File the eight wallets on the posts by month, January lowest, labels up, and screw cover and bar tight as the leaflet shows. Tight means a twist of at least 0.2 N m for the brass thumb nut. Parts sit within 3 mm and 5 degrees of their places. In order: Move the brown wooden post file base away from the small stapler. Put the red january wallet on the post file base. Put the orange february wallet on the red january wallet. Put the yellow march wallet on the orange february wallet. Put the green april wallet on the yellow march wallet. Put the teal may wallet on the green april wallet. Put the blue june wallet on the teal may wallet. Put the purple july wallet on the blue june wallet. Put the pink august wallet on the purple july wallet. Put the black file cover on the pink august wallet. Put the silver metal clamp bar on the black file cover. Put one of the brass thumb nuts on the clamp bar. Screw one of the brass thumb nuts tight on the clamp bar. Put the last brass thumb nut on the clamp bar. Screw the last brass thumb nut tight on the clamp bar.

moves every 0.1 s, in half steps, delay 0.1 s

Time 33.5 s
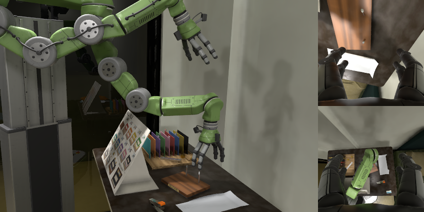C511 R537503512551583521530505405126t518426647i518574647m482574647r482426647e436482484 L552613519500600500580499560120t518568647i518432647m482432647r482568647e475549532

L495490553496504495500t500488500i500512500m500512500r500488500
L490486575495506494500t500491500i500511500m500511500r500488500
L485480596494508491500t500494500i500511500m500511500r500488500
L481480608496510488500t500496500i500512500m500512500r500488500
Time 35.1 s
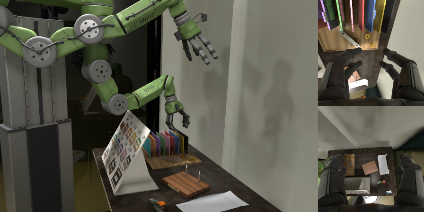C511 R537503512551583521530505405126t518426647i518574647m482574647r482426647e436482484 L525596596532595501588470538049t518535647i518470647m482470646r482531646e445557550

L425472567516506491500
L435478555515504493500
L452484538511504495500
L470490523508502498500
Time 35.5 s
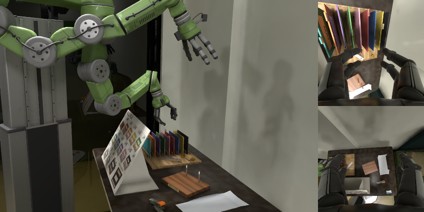C511 R537503512551583521530505405126t518426647i518574647m482574647r482426647e436482484 L510591611539591510587460530050t518533647i518467647m482467647r482533647e439558548

L485494511
hold
hold
hold
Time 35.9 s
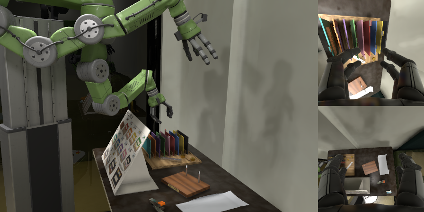C511 R537503512551583521530505405126t518426647i518574647m482574647r482426647e436482484 L506589614540591513587458527050t518533647i518467647m482467647r482533647e438558548

hold
hold
L498498499
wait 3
L501502503499500502500t500494500i500506500m500506500r500494500
L504506505498500506500t500489500i500511500m500511500r500489500
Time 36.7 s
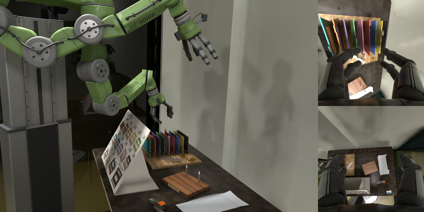C511 R537503512551583521530505405126t518426647i518574647m482574647r482426647e436482484 L506589614540591513587458527050t518533647i518467647m482467647r482533647e438558548

L508514510497500512500t500488500i500512500m500512500r500488500
L511518515493500517500t500488500i500513500m500512500r500488500
L514524519492498522500t500489500i500512500m500512500r500488500
L515526520493498524500t500493498i500511497m500511497r500490497
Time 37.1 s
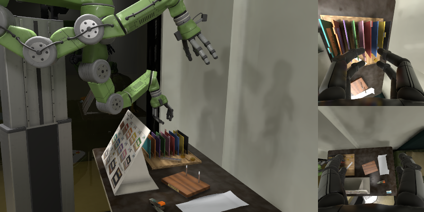C511 R537503512551583521530505405126t518426647i518574647m482574647r482426647e436482484 L508593616532594510590466528025t518520647i518479647m482479647r482521647e442557553

L515526520493498524500t500498500i500502500m500502500r500498500
L515526520491498523500t500498499i500503499m500502499r500498499
L515528517491498523500t500490497i500514495m500513495r500487495
L513530516494498523500t500499501i500500501m500501501r500500501
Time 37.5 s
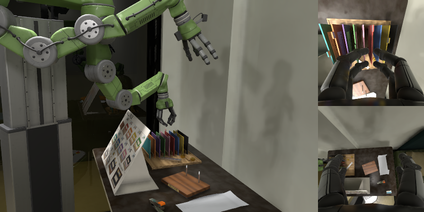C511 R537503512551583521530505405126t518426647i518574647m482574647r482426647e436482484 L512599621515599504594485531011t518514646i518487646m482487646r482514646e452553562

L510532514496500517500t500498500i500504499m500504499r500496499
L506532509497500512500t500504502i500494503m500495503r500505503
L501526506i500496501
L499518502
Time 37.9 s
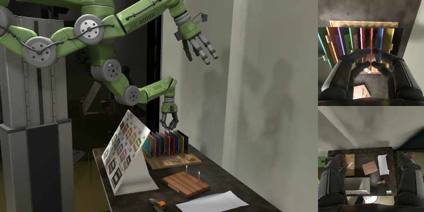C511 R538503512551583521530505405126t518426647i518574647m482574647r482426647e436482484 L514607623501600500595500532002t518510646i518492645m482492645r482509645e459550568

L496510499
Lm500499500
hold
hold
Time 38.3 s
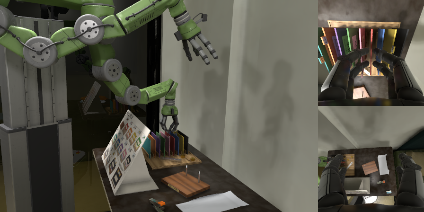C511 R537503512551583521530505405126t518426647i518574647m482574647r482426647e436482484 L514609624500600500595500532008t518512647i518488646m482488647r482512647e460550568

L500508500
L500518500
L498524499
L496524499t500497500i500502500m500503500r500497500
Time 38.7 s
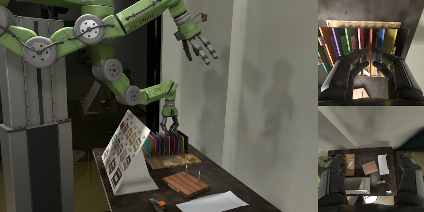C511 R537503512551583521530505405126t518426647i518574647m482574647r482426647e436482484 L514611624500600500595500532008t518512647i518488646m482488647r482512647e460550569

L496516499t500495500i500504500m500505500r500495500
L496508499500500500500t500495500i500504500m500505500r500495500
Lt500495500i500505500m500506500r500495500
Lt500499499i500501499m500502499r500498499
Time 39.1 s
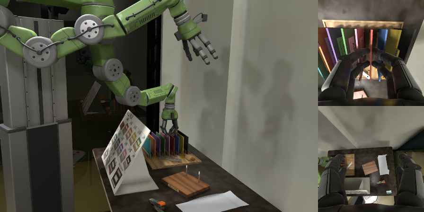C511 R537503512551583521530505405126t518426647i518574647m482574647r482426647e436482484 L514615624500600500595500532002t518508647i518491647m482491647r482509647e460550569

L498500499t500490494i500514493m500516492r500485492
Lt500480488i500527483m500529482r500472482
Lt500474484i500535476m500536474r500464475
Li500534477m500536475r500465476
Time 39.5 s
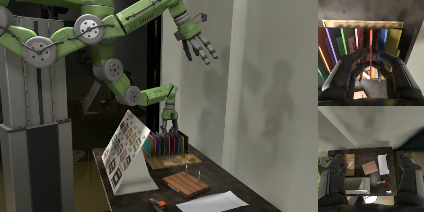C511 R537503512551583521530505405126t518426647i518574647m482574647r482426647e436482484 L514616624500600500595500532000t518506646i518493645m482493646r482506646e460550569

L497494498t500476486i500534478m500535476r500466477
L498486496
L502474487
L508464471
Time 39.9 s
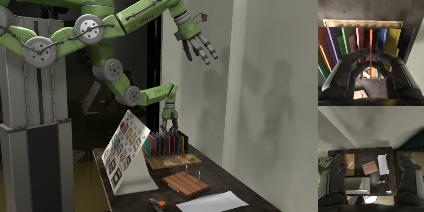C511 R537503512551583521530505405126t518426647i518574647m482574647r482426647e436482484 L514614623500600500595500532000t518506645i518493645m482493646r482506645e460551568

L515458447
L521460420501500498500
L527464397502500494500
L529470384503500488500
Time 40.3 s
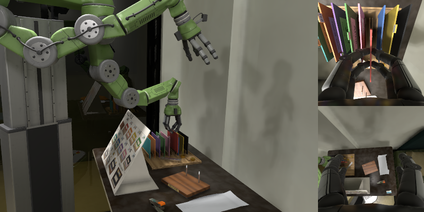C511 R537503512551583521530505405126t518426647i518574647m482574647r482426647e436482484 L519606610501600501595498532000t518506645i518493645m482493646r482506645e458552562

L527476376503500485500
L527478373504498483500
L526478374504498483500
L525480372503498485500
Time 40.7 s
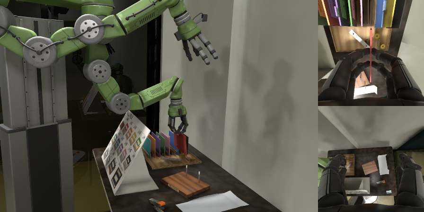C511 R537503512551584521530505405126t518426647i518574647m482574647r482426647e436482484 L525601583512599506594487533000t518506645i518493645m482493646r482506645e450556549

L527482373503496485500
L527484373503496485500
L523486375505494482500
L519492377509490477500
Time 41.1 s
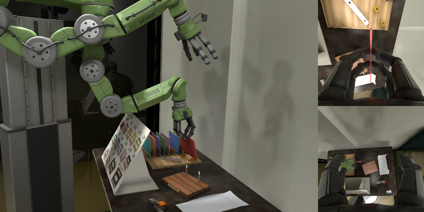C511 R537503512551584521530505405126t518426647i518574647m482574647r482426647e436482484 L532597556523597510591475534000t518506645i518493645m482493646r482506645e444558542

L511500381512486469500
L504506384517484461500
L499512392521482456500
L491520399523482453500
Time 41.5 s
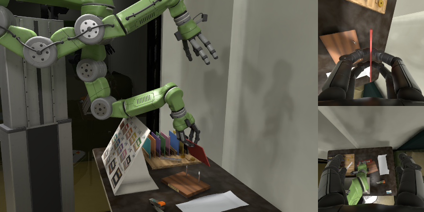C511 R537503512551583521530505405126t518426647i518574647m482574647r482426647e436482484 L535597532543587525578451539000t518506645i518493645m482493646r482506645e437560539

L480528413526484452500
L464536429527486453500
L452542446527488453500
L442548460530492453500
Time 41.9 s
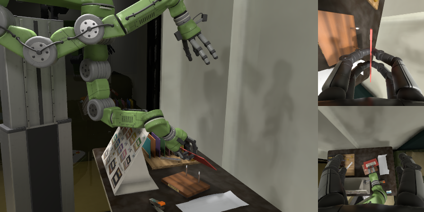C511 R537503512551583521530505405126t518426647i518574647m482574647r482426647e436482484 L530603515564561547551421534000t518506645i518493645m482493646r482506645e434562539

L437550479529494454500
L433548495527498458500
L439546507524502465500
L454542514520502475500
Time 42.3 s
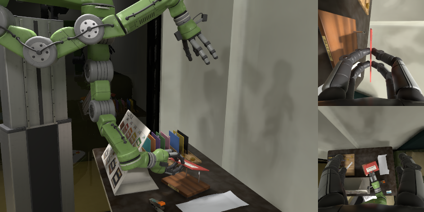C511 R537503512551583521530505405126t518426647i518574647m482574647r482426647e436482484 L517613512577526559521403516000t518506645i518493645m482493646r482506645e435563536

L471534514511502484500
L485524507
L493514503
L497504501500498500500
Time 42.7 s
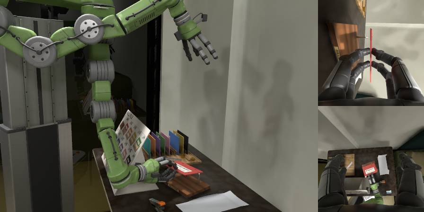C511 R537503512551583521530505405126t518426647i518574647m482574647r482426647e436482484 L513619514580513559510401508000t518506645i518493645m482493646r482506645e436563531

hold
hold
L504498505
L513500509
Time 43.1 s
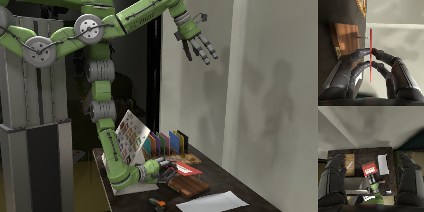C511 R537503512551583521530505405126t518426647i518574647m482574647r482426647e436482484 L513620514579513559510401508000t518506645i518493645m482493646r482506645e437562530

L520502514
L521502515
L513504509
L505506503
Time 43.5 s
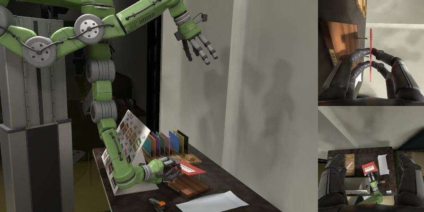C511 R537503512551583521530505405126t518426647i518574647m482574647r482426647e436482484 L517621517579513559511401508000t518506645i518493645m482493646r482506645e438562530

L500514500499500502500
L497522501497500505500
L499530502493502510500
L501534503490500515500t500482490i500527484m500528483r500473484
